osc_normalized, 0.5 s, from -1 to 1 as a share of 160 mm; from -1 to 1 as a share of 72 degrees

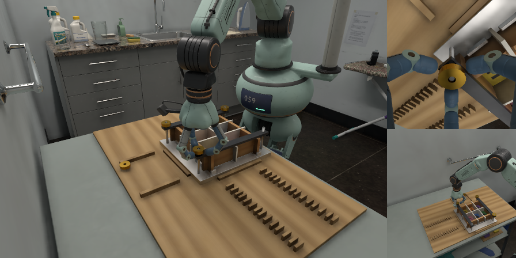R 569 131 88, 0 0 -100, -100 -3 0, 36, tips 0 -26 133, 23 13 132, -23 13 133. Base. Camera 975 500 446, -64 -61 -46, -69 73 -1

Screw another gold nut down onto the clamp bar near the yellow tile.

[0.000, 0.000, 0.000, 0.000, 0.000, -0.027, 0.63, 0.000, 0.031, 0.000, -0.026, -0.014, -0.001, 0.028, -0.019, 0.005, 0.000, 0.000, 0.000]
